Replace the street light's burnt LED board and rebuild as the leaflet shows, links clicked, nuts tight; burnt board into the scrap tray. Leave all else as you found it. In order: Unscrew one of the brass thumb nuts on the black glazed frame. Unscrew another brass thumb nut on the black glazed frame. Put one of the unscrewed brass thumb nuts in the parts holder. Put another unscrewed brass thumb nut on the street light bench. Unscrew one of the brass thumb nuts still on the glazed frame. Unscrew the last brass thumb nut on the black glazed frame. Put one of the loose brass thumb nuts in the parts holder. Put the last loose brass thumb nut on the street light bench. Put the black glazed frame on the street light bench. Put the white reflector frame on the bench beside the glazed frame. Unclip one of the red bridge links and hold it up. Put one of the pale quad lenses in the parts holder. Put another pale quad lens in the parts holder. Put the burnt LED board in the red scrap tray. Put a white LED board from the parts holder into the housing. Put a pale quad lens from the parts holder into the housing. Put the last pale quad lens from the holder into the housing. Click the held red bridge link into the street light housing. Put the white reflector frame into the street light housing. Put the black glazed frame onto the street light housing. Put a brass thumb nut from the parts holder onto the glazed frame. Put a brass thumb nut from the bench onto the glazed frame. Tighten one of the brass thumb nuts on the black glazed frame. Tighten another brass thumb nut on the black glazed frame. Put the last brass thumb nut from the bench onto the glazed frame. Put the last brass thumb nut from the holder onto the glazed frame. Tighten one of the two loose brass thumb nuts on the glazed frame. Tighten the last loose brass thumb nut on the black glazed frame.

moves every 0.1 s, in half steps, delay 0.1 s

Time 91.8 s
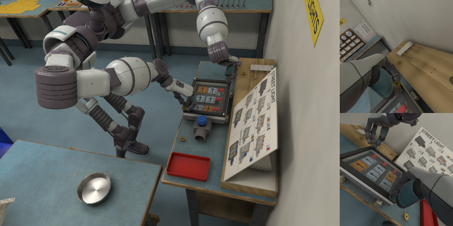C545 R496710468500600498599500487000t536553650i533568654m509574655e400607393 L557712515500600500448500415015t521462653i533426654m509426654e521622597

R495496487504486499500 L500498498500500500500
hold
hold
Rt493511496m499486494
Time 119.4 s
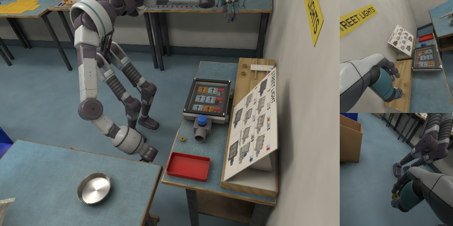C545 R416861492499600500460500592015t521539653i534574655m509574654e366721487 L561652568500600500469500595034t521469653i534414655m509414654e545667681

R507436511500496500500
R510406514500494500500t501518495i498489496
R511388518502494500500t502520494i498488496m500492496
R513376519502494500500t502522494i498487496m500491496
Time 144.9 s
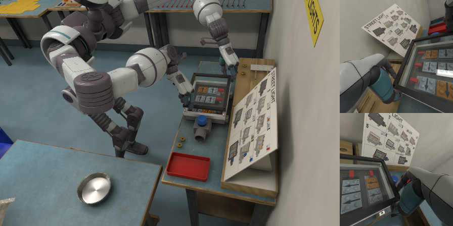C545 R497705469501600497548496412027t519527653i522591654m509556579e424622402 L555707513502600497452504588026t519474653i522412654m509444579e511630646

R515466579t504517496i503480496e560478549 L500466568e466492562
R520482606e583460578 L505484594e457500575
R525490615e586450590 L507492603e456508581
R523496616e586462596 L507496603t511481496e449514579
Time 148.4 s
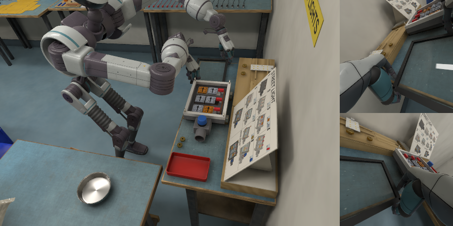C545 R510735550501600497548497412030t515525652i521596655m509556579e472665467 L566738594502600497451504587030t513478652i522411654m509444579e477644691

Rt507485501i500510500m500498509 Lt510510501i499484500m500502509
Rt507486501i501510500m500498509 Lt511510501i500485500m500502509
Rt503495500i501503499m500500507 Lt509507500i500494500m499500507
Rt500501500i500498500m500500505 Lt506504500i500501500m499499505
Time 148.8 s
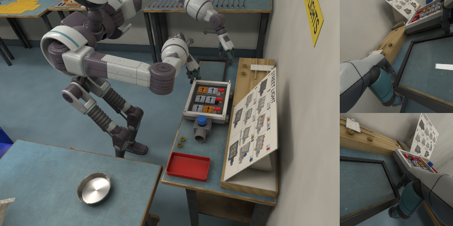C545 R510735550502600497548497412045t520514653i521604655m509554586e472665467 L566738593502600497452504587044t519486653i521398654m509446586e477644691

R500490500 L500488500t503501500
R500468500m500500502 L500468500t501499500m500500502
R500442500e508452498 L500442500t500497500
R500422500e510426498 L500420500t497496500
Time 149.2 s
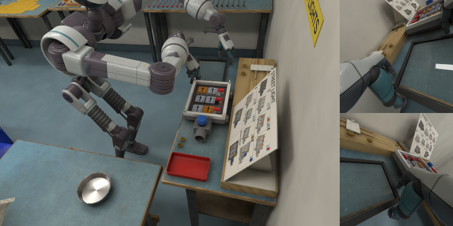C545 R511733550502600497548497412046t521512653i521603655m509554592e473663467 L566735593502600497452504587051t526492653i521396654m508445592e476644691

R499402494e507408496 L499402494t496496500
R498386484e501392481 L498386484
R494402452e488372462 L493402454
R488442410e469356432 L487440413
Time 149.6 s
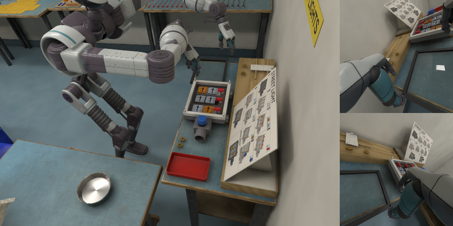C545 R510713549502600498548497413046t521512653i521603655m509554593e474645465 L566715592503600497451504587046t522488653i521397654m508446593e473641694

R486476376 L484474378
R482494362e437366413 L483496364e568480444
R484498362e431386412 L485500364e568476436
R481494365e426432401 L482498370e569476429
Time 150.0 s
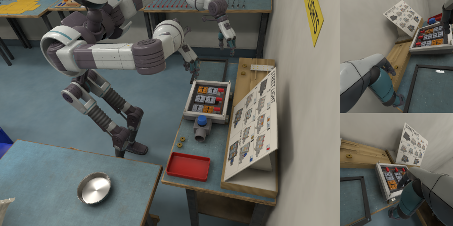C545 R507706531502600498549497413046t521512653i521603655m509554593e465620448 L563707574502600497451504587046t522488653i521397654m508446593e483637685

R477502368 L479502373e566482426
R481498367 L481500367e567480420
R483500366 L483500366e565482414
R481500367 L481498367e563484406
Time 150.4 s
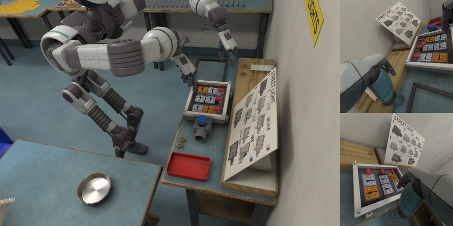C545 R503705499502600498549497413046t521512653i521603655m509554593e448610426 L558707543502600497452503587046t522488653i521397654m508446593e497633669

R482504379 L482502379e555488408
R484506395 L484508395
R488518427e446530449 L490520426
R496530466e479536472 L496532466
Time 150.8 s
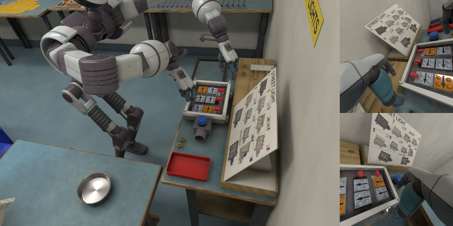C545 R499706473502600498549497413046t521512653i521603655m509554593e429611408 L554708517502600497452503587046t522488653i521397654m508446593e509630649

R500530492 L500530494
R500514502
hold
R498500500
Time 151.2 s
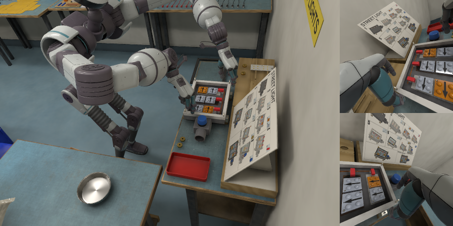C545 R498711469502600497549497413046t521512653i521603655m509554593e426616404 L553713512502600497452504587046t522488653i521397654m508446593e511632645

L500500498
hold
L502502501
R502502501 L502502501
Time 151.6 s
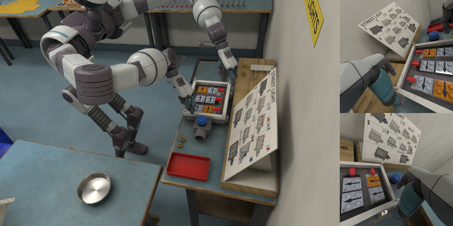C545 R498711469502600497548497413046t521512653i521603655m509554593e426616404 L553713512502600497452504588046t522488653i521397654m508446593e511632645

hold
hold
L500500500
hold
R500502500 L500504502
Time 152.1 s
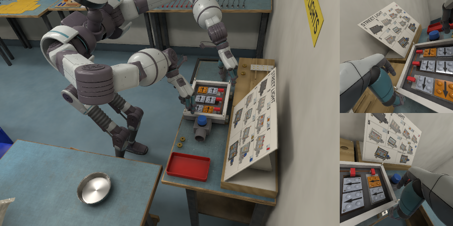C545 R498711469502600497548497413046t521512653i521603655m509554593e426616405 L553713512502600497452504588046t522488653i521397654m508446593e511632645

R500518502 L500518502
R500534502 L500534500
R500542500 L500542500
R502536500 L500538500
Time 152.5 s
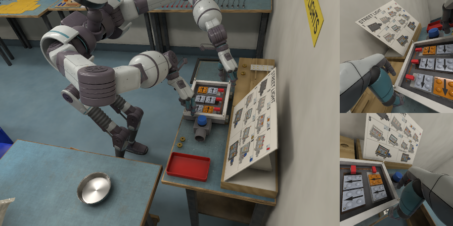C545 R498716469502600497548497413046t521512653i521603655m509554593e428618405 L553718513502600497452504588046t522487653i521397654m508446593e511634645

R500520500 L500522500
hold
hold
hold
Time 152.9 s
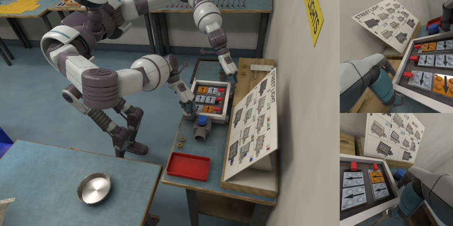C545 R498719469502600497548497413046t521512653i521603655m509554593e429621405 L554722513502600497452504588046t522487653i521397654m508446593e512637644

hold
hold
L498500500
R500500500
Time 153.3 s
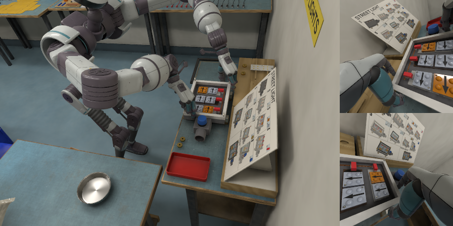C545 R498719469502600497548497413046t521512653i521603655m509554593e429621405 L553722513502600497452504588046t522488653i521397654m508446593e512637644

L498498500
hold
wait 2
Rt500504500i500497500 Lt499496500i500504500
Rt500505500i500496500 Lt499495500i500506500
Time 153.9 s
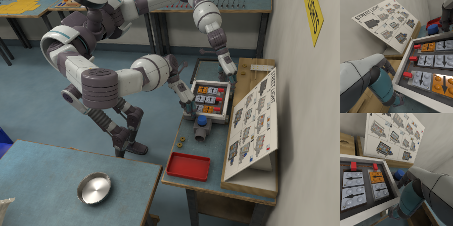C545 R498719469502600497548497413046t521512653i521603655m509554593e429621405 L553721513502600497452504588046t522488653i521397654m508446593e512637644

Rt500505500i500496500 Lt499495500
Rt500504500i500495500 Lt500496500i500505500
Rt500499500i500495500 Lt500496500i500505500
Ri500495500 Lt501501500
Rt501507499i501494499m500500499 Lt501497500i501504500
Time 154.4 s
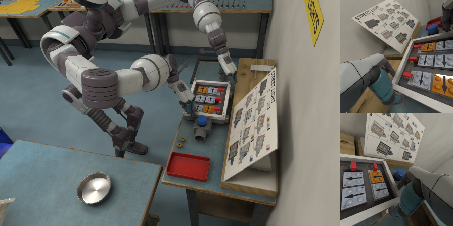C545 R498719469502600497548497413039t521516653i521597655m509554593e429621405 L553721513502600497452504588037t521482653i521404654m508446593e512636644

Rt501516499i502486498m500500496 Lt502488499i502511499m500500497
Rt502523497i503480496 Lt502479497i503518497m500501496
Ri503481497m500500496 Lt502479497i503519497
Rt504521497i503478496m500500496 Lt503479497i503521496m500500496
Rt506519497m500500496 Lt505481497i503521496m500500496
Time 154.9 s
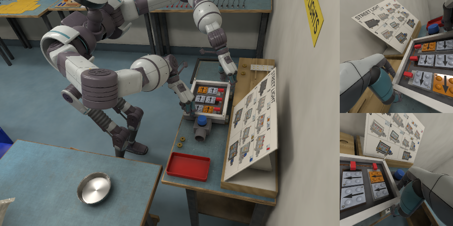C545 R498720469502600497548497412030t518523652i522592654m509554589e429621405 L554721513502600497452504587028t519476652i522408654m508447589e512637644

Rt507519497i503479496m500500496 Lt506481497i503521496m500500496
Rm500500496 Lm500500496
Lm500500496
R503496505m500500496 L493498496
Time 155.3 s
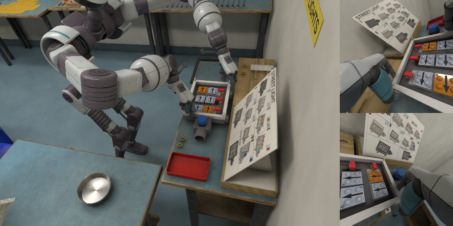C545 R498720468502600497548497412028t518525653i522591654m509554584e428621405 L554721513502600497452504587026t518474653i522410654m508446585e512636644

R503492505 L495492495m500500497e500490500
R503484505500500498500 L495486495498502500500e501488496
R503480505t508519497m500501498 L493480496t507481497m500499498
R506478507 L493478496
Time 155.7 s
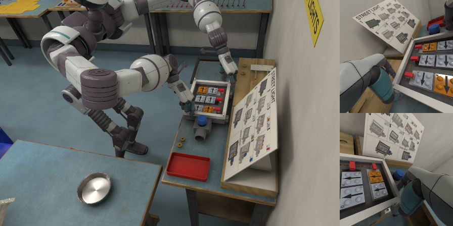C545 R497719468502600497548496412028t518525653i522591654m509554580e428621405 L554720513502600497452504587025t518474653i522411654m509446581e512635644

R506478507500500500500 L493480496m500498498
R505478505 L493478496
R505478505 L493478496
R505478505 L493478496t508481496
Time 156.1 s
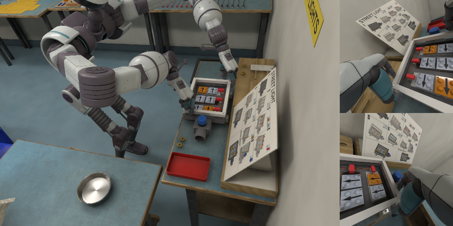C545 R497715469501600496548496412028t518525653i522591654m509555579e427619405 L554717513502600496452504588026t518474653i522411654m508445579e511634645

R505478505e499484502 L493478496
R505478505e499482504 L493478496
R505478505t509518497i502480496 L492480494
R503480505 L492482494
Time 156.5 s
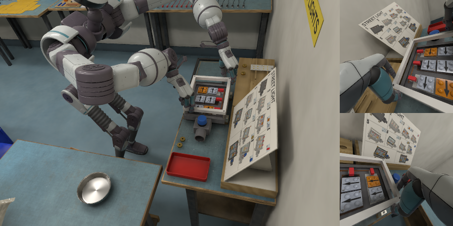C545 R497710468502600496548496412028t518525653i522591654m509555579e426616405 L554712513502600496452504588026t519474653i522411654m508444578e511632646

R505478505 L492478494
R505482505 L493482496t509481496i502518496
L493490496
hold
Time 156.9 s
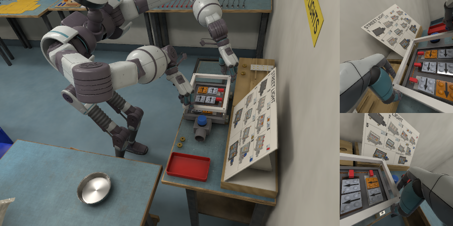C545 R497707469501600496548496412028t519525653i522591654m509555579e425614404 L554709513502600496452504588026t519474653i522411654m508444578e511631646

Rt510519496
hold
R506484507 L493484496
R507462511 L494462500e497480505
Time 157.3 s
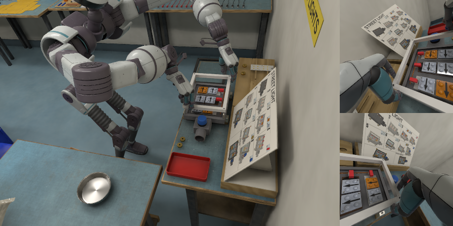C545 R497707468501600496548496412027t519526653i522591654m509555579e425614404 L554709513502600496452504588026t519474653i522411654m508444578e511631646

R511454534 L496454524t510480496
R516466574 L501466564500500500500
R520484606 L504488598e457506577
R526492621 L509496611e449506585
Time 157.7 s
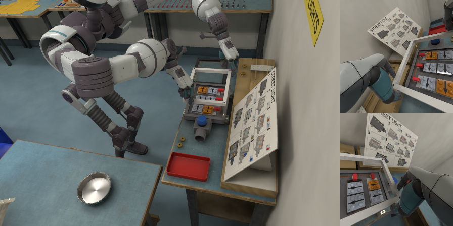C545 R498700474502600497548496412027t519526653i522591654m509555579e429610408 L555702519503600497452504588026t519474653i522411654m508444578e507629652

R525496624t511517497e588496587 L509498611e449512585
R522498620502498500500e583496593 L506498608e444518580
R521494618e576488599 L506494608e441516577
R520498621e569468613 L504498608500498502500e442518572
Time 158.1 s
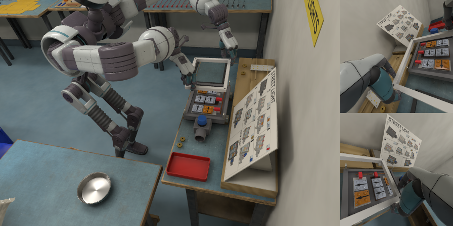C545 R502699498501600496548496413027t519526653i522591654m509555579e447609425 L559701543503600497452504587027t519474653i522411654m508444578e496631670

R522496622e562464618 L507496610e441516568
R524496622 L507498612e439518563
R524498622t503518497i503480496 L507500610t504481496i503519496e438518559
R524498620 L506500608e441518552
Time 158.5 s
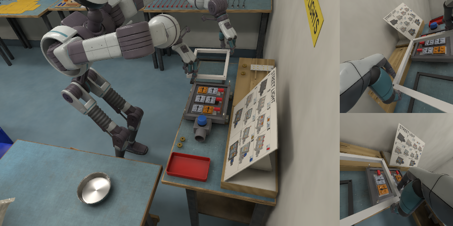C545 R505699519501600496549496413027t519526653i522591654m509555579e460604447 L562701564503600497451504587026t519474653i522411654m508444578e484635684

R520508615501498498500e549544591 L505508604e448516546
R519524609e551594572 L505526596
R516554582e546640544 L503556569e476510520
R513588544e530666513 L499590531500500502500e490518509
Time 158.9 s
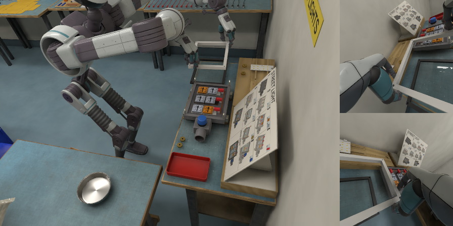C545 R509701545501600496549496413026t517527653i522591654m509555579e471614466 L565703590503600497450504587026t518474653i522412654m508444578e473639694

R510606514503496497500t507516497e513674493 L496604501e505520497
R507604504e501644489 L492604492e510516489
R503582505e495602497 L491580490e515508492
R502558508501498498500e494578500 L488558495
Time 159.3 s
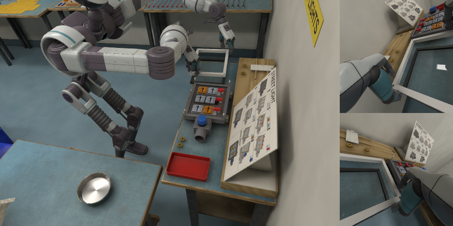C545 R510721549501600497549497413026t517527653i522591654m509555578e474647466 L566723595502600498449503586026t517474653i522412654m508444578e473642694

R504536507e494558500 L490540494
R505530505e496536501 L490532494
R507522504e499518502 L492522492
L492512492
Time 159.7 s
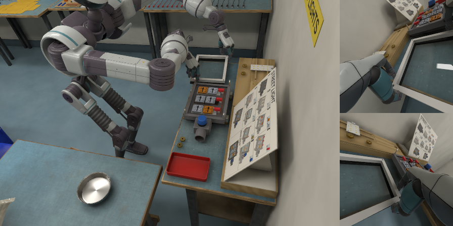C545 R510731549501600497549497413026t518527653i522591654m509555578e473659466 L566733595503600497449503586026t517474653i522412654m508444578e474643693

hold
hold
hold
Rt504508499i501490499 Lt503490499i501509499
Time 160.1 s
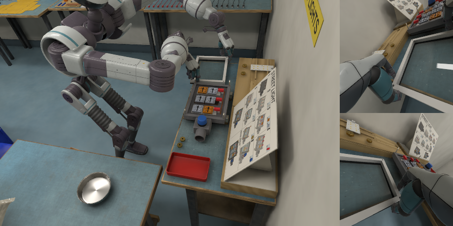C545 R510733549501600497550497413026t518527653i522591654m509555578e473660466 L566735595503600498449503586026t517474652i522412654m508444578e475644692

Rt499500500i500499500 Lt500499500i500501500
Rt500499500i500501500 Lt500501500i500499500
hold
Rt502499500i500499500 Lt502500500
Rt502499500i500499500 L497500497498500500500i500500499
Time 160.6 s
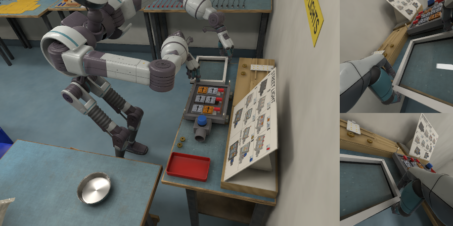C545 R510733550501600497550497413029t516526653i521595655m509555578e473660466 L565734595503600497450503586030t514477653i522409655m508444578e475644692

Rt502494500i500502499m500500501 Lt504503500i500497500m500500501
Rt504489500i500506499m500499507 Lt507507500i500491500m500501506
Rt506485500i501510499 Lt509511500i500486500m500500507
Rt504490501i501509500m500500507 Lt509510501i500489500m500500507
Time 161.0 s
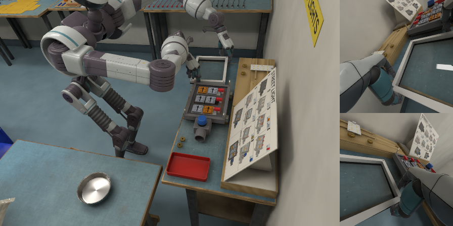C545 R511732550502600497550497413039t519518653i521600654m509555582e473660466 L565734594502600497450504586039t518483653i522403654m508445582e475644692

Rt502496500m500500507 Li500496500m500500507
Rt500501501i500499501m500500507 Lm500501506
R500486500i499497500 L500490500t499498500m500501506
R500460500i500496500 L500474500t497496500
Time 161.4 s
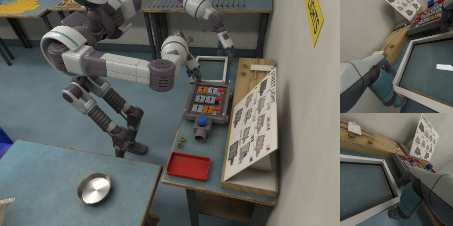C545 R511732550502600497550497414048t522512653i522606655m509554591e473660466 L565734594502600497450504586050t525492653i522396654m508445590e475644692

R500434500t500501500i500498500m500500501 L500456500t497496500
R498418500e505438495 L498442500
R500418500e504432501 L498442500
R500432500e503438503 L500456500
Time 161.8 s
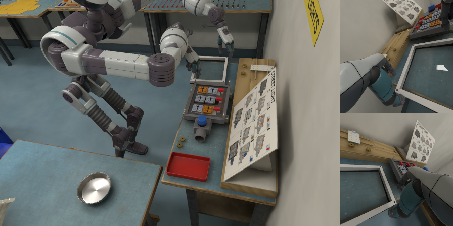C545 R511718550502600498550497414045t522513654i522603655m509554593e474652465 L565725594502600497450504586046t522488653i522396654m508446593e473643694

R500458500e502458500 L502472500
R502482500
R502496500
hold
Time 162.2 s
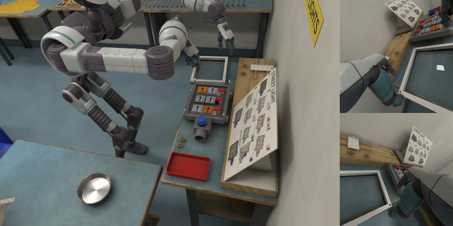C545 R511710550502600497550497414045t522513654i522603655m509554593e474643465 L565720594502600497450504586046t522488653i522396654m508446593e472642695

hold
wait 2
Rt500497500i501504501m500500505
Rt500489501i504513501m499507527
Rt500480500i507520500m498527550
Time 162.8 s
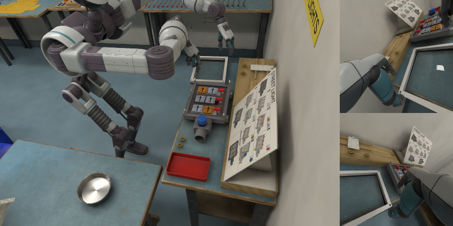C545 R511710550502600497550497414045t522513654i522603655m509554593e474643465 L565720594502600497450504586046t522488653i522396654m508446593e472642695

Rt500477498i508517499m496566554
Ri508513498m498567535
Rt500491498i506508499m503549512
Rm504521500
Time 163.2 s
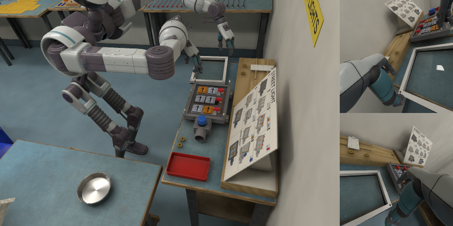C545 R511710550502600497550497414107t522490653i530625655m505609654e474643465 L565720594502600497450504586046t522488653i522396654m508446593e472642695

Rt500499500
hold
Li500499500
Lt499505501i499493501
Lt499514501i499484501
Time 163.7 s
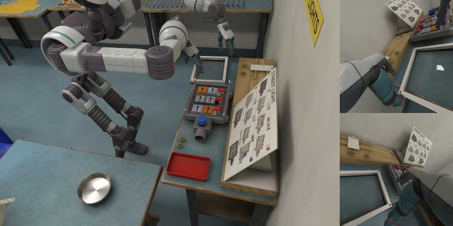C545 R511710550502600497550497414119t521486652i534629654m509630654e474643465 L565720594502600497450504586046t522488653i522396654m508446593e472642695

Lt500522499i500478499
Lt501521497i501482497
hold
Lt500506499
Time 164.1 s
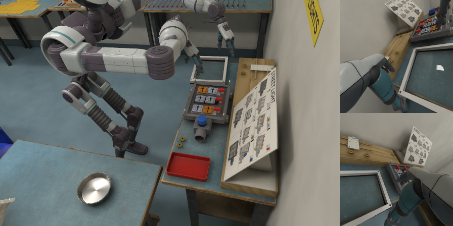C545 R511710550502600497550497414119t521486652i534629654m509630654e474643465 L565720594502600497450504586073t521504654i521377655m508446593e472642695

hold
hold
R500498500t500501500i500499500 L500496500500502500500t500497501i500503501
R501486498500504500500t500504501i500496500m500496500e500482500 L500476500500510500500t500491501i500511502
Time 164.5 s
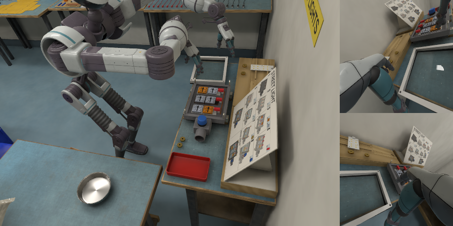C545 R511710550502600497550497414119t521486652i534629654m509630654e474643465 L565720594502600497450504586085t521514652i522371653m508446593e472642695

R503474495500510500500t500507501i500493500m500493500e500466502 L500450498500522500500t500488501i500514502
R504466493500512500500t500510501i500493499m500490500e499460504 L498422492502538500500t500487501i500514501e518480489
R507468486500512500500t500511501i500494499m500489500e498464499 L493408479502550500500t500489500i500511500e527474477
R515474469500514500500t500510501i500494499m500489500e494454491 L484426442500558502500t500489500i500511500
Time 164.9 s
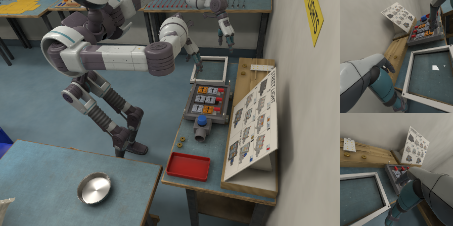C545 R511706549502600497545497411109t522492653i533619656m509623654e474638466 L565711594502600497463504593066t522502653i522385655m508446593e473641694

R521484453500518502500t500506499i500492500m500489500e489442480 L471460408501560504500t500489499i500511495
R528484446500518500500t500503498i500490500m500489500e485422483 L467486393502558501500t500490495i501511489
R527486444500518500500t500505499i500489500m500489500e483416488 L469502401502552501500t501489488i502510484
R527490442500518500500t500508500i500489500m500488500e479414491 L476516430500540502500t502489483i501504491
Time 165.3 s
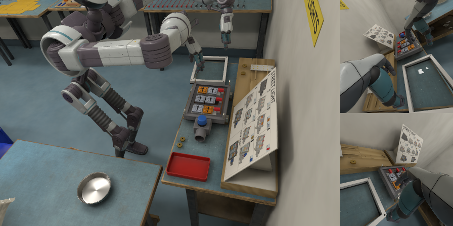C545 R515702541501600497535497406087t522503653i533610655m509610654e472625463 L559700578501600497504503600045t522488652i522400650m508446593e484636684

R529494441500520500500t500510500i500489500m500488500e480424493 L484522459500528502500t502494488i501503492
R530496439500520502500t500511500i500489500m500489500e484458483 L492518483t501496491i500501497
R530496439500518500500t500511500i500489500m500489500 L500504494498504500500i501502495
R530502437500518500500t500511500i500489500m500489500
